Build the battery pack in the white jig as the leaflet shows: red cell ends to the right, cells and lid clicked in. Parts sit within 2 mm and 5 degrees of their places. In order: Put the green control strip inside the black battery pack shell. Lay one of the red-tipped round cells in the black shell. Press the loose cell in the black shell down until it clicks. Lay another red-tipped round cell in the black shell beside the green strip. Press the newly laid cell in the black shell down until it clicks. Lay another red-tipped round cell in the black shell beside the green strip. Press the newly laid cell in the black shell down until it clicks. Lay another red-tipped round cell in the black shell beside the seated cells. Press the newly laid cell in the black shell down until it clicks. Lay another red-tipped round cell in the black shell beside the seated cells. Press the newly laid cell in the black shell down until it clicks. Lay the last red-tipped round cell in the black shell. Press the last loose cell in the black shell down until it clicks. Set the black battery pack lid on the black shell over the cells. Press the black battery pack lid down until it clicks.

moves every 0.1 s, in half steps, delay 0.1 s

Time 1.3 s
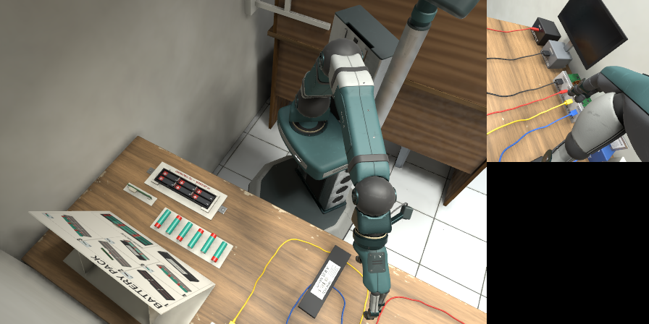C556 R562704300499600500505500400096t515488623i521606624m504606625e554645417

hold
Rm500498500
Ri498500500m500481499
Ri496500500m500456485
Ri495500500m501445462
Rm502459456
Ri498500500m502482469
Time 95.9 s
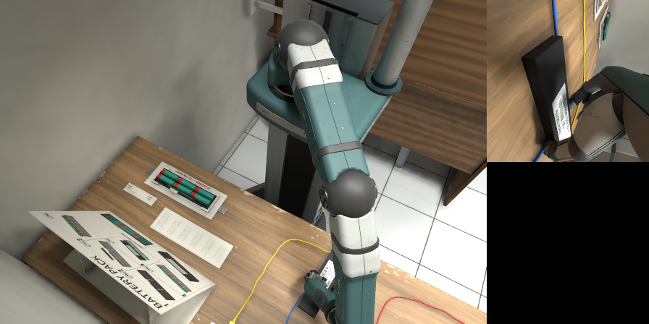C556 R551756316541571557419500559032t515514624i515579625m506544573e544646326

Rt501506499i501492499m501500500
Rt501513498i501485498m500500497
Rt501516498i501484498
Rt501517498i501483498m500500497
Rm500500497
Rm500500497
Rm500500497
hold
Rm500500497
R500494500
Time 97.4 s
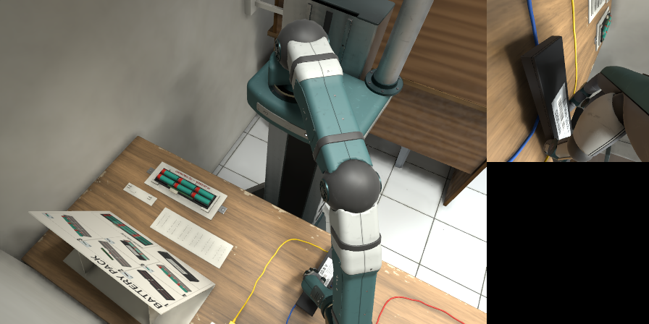C556 R548748316545570555419507559030t515515624i515577626m506544564e541633324

R406444516465490457500
R403454521462488461500
R405464527460484466500
R407470530455480472500
R408474534454476479500
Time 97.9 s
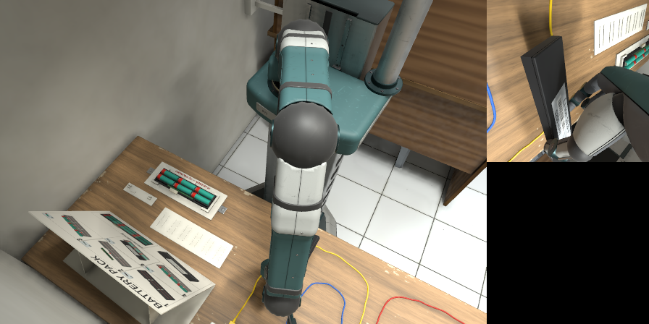C556 R523733320567564538426553541031t515515624i515577626m506545563e515602328

R408476538452474486500
R408480545453472494500
R409482549454468502500
R415484553457466510500
R417486558459464517500
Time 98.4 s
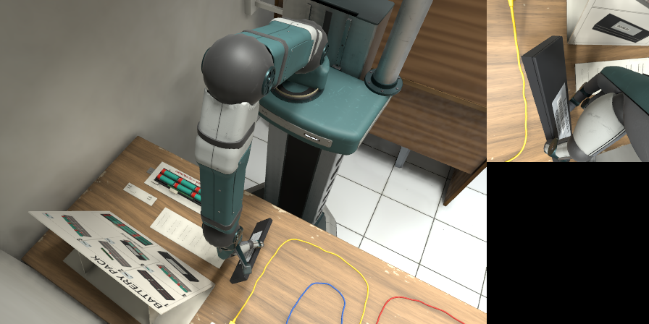C556 R496728331566571526428569494031t515515624i515577626m506545563e493585344

R420490561464462524500
R424494565471462530500t500516498i502483497
R429496567477462536500
R433498572481464541500
R438502574489464545500
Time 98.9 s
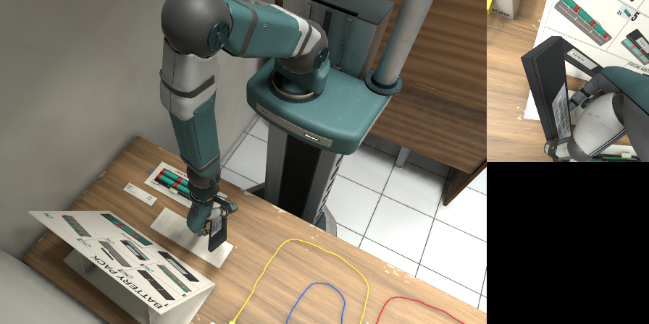C556 R474726348539590520425543450031t514515624i515577625m506545563e479578360

R443506577496466546500
R449512576500468547500
R454514577507470548500
R458520575512472549500
R464526575516476549500
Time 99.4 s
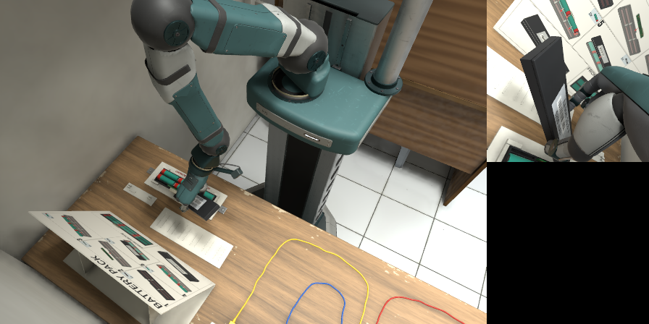C556 R458727367491597521433510426031t514515624i515577625m506545563e464586371

R470534573521478550500
R473544572524482549500
R477556564527486543500
R483562553524490536500
R493556533517494522500
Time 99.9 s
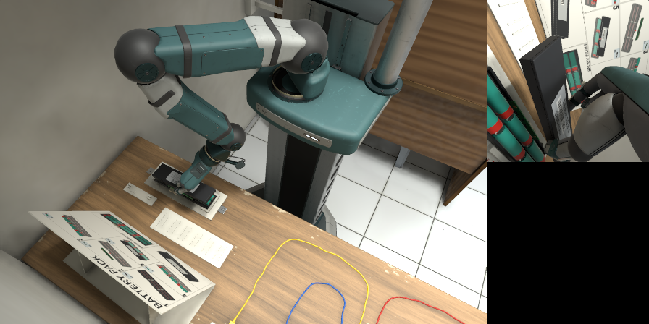C556 R448736386447578533447499415031t514515624i515577625m506545563e448615382

R499542513508498510500
R500524504
hold
hold
hold
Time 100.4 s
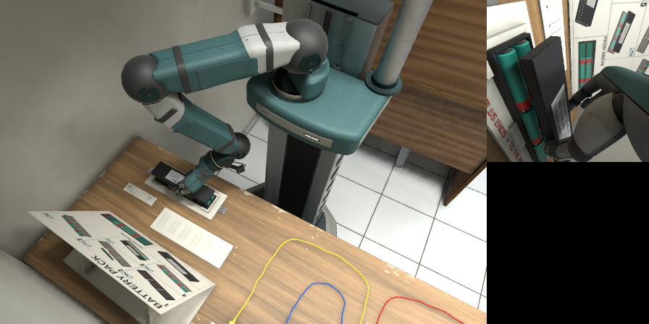C556 R446744391438569537449500414031t514515624i515577625m506545563e445630385

R501514497
R503526497500498500500
R502526499
R503516501500500500500
R506508504
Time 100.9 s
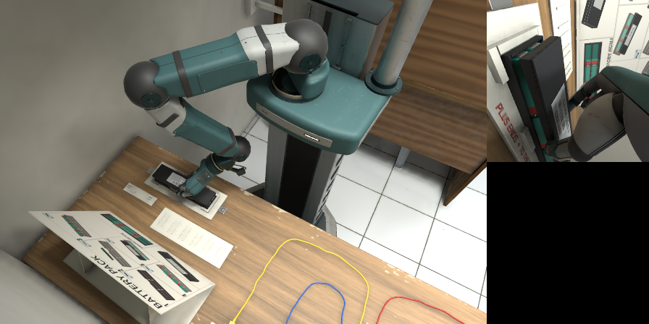C556 R446749391438569536450500414031t514515624i515577625m506545563e446634385

R507502508500502500500
R505500507
hold
R499500498
R497500497500498500500
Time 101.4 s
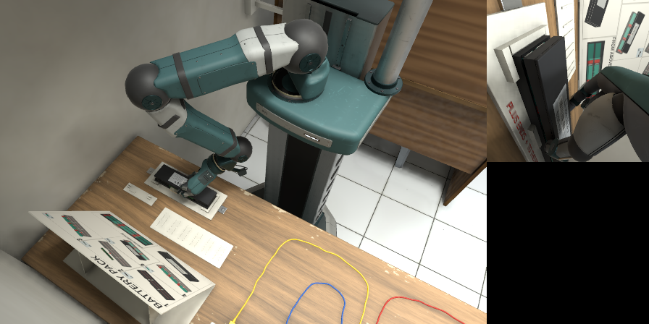C556 R447750392438569537449500414031t514515624i515577625m506545563e446636386

R496500495
R497500497
R497502499
R499504498
R500506500
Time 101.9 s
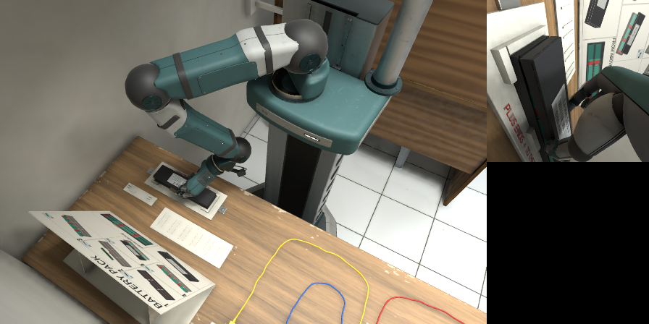C556 R447750391438569537449500414031t514515624i515577625m506545563e446636385

R500506500
R500504500
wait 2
Rt501508499i501492499
Rt500501500i501500500
Rt500498500i500502500
Rt500497500i500503500
hold
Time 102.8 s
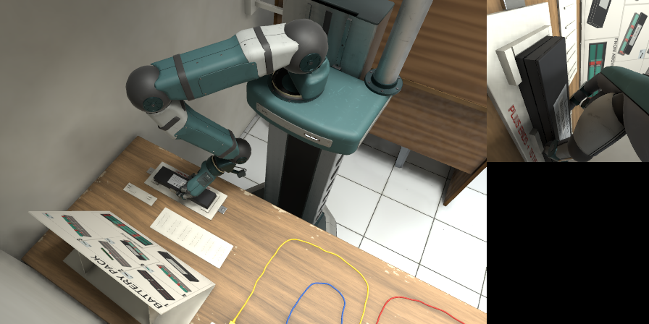C556 R447751391438569536449500414035t514513624i515580625m506545563e446637385

hold
R500496500t501500500m500499504
R500488500m500500506
R500482500t501513500i500488500m500499511
R500482500t501512500
R500486500t500511500i500493500
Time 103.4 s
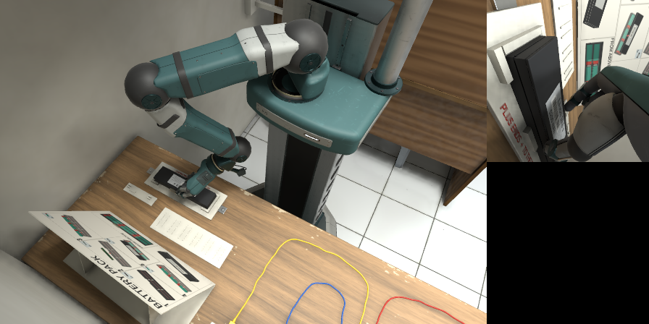C556 R447748391438569536449500414027t515517625i515575626m506543572e446635385

R497494499t501505499i501494499m500500501
Rt500508498i501491498m500500497
R499500498t500501500i500497500m500501500
R499502498t500505499i500494499m500500499
R499504498t500499500i500500501m500500502
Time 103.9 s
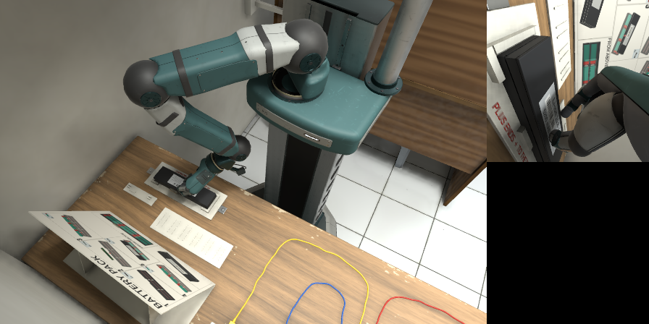C556 R446747391438569536450500414012t515527624i516566625m506544573e446633385

R500508500t500498501i500503501
R503510501
R503514503t500497501
R501518504i500504500
R501520504i500504500
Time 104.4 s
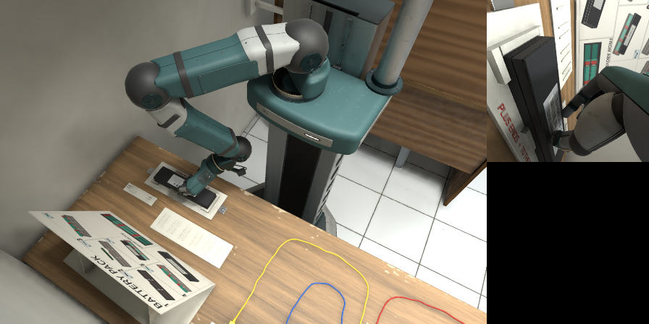C556 R447748391437569536449499414012t513528624i515566625m506543574e446634385

R501518502t503496501
Rt503495501i500504501
Rt504495501
Rt505494501
R500512500t505490501i501508502
R497502499t506489501i501509502
R497492497t506479500i502520501
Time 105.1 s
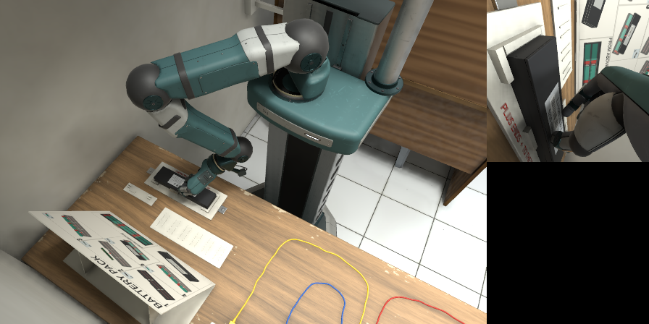C556 R447749391437568536449498414014t513526624i515567625m506543574e446636385

R497480499t503480499i502525499
R494460500t500487499i501513499
R482436498t497499500i499501500
R473420495t497504500i499495500
R470414494i499495500
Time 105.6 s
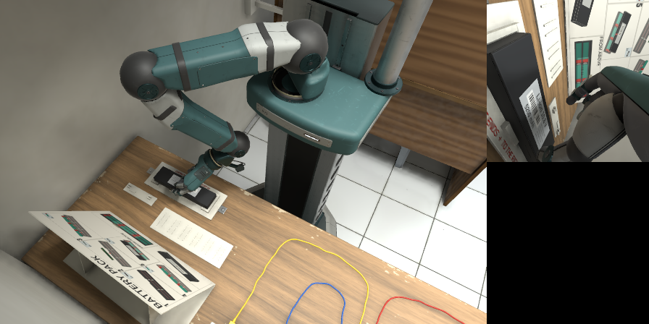C556 R445740390438569536449500414047t517505624i516589625m506543574e446625385

R475428496t499503500
R484452497
R491474499
R496490500
hold
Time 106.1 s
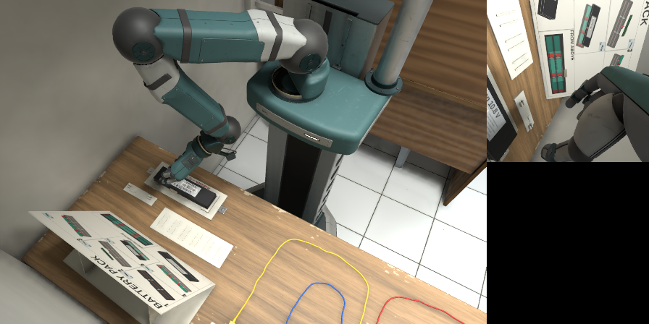C556 R440724389438569537449500414040t515509624i515584625m506543574e449604386

hold
hold
hold
hold
hold
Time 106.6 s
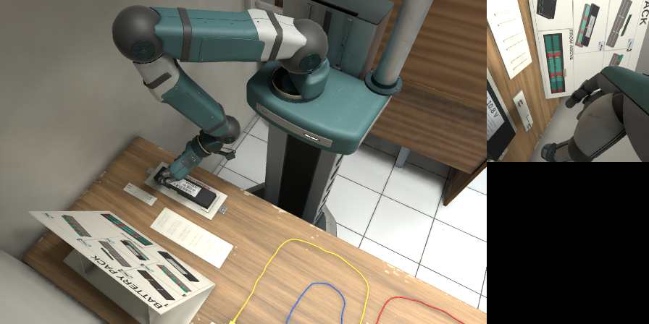C556 R439724389438569537449500414040t515509624i515584625m506543574e449603386

hold
hold
hold
hold
hold
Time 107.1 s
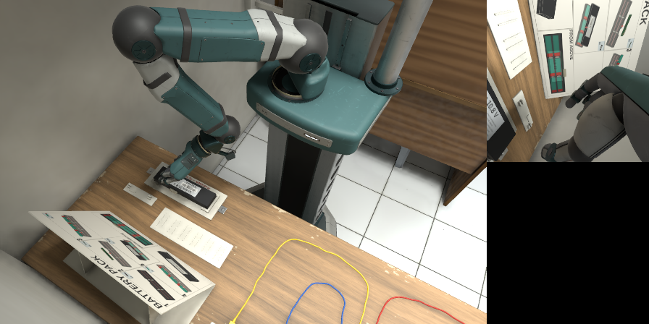C556 R439724389438569537449500414040t515509624i515584625m506543574e449603386

done
